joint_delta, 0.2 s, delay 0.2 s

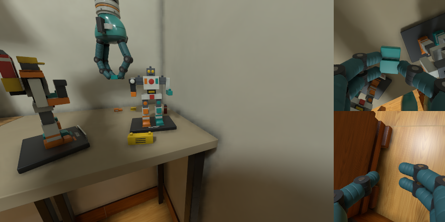R joints 41 -11 146 43 86 23 88, -127 -243 275, -62 -1 -78, 52 74 -42, 25, tips 0 -22 145, 12 21 147, -12 21 147. L joints 134 86 -95 107 -71 87 -40, 491 283 946, 0 1 -100, 5 -100 -1, 20, tips 0 19 144, 12 -18 146, -12 -18 146. Torso joints 370. Base. Head 16 17. Camera 183 26 938, 92 27 -29, 28 -96 0

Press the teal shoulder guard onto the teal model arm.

R498500498497498501503501t500501500i500500500m500500500 L535357559420546555142486t500477488i500520492m500521492 B500500500 E500500
